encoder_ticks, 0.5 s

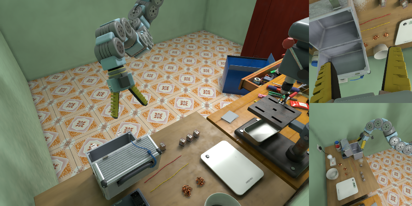R joints 84 17 -29 20 -17 -39 -48, 605 -478 290, 51 -3 -86, 5 100 -1, 92. Torso joints 292. Base. Camera 1074 -712 768, -62 45 -65, 60 80 -1
2999,2242,1713,2270,1854,1606,1501,92,292,0,0,2048

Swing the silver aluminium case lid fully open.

3002,2245,1713,2270,1857,1599,1503,92,292,0,0,2048
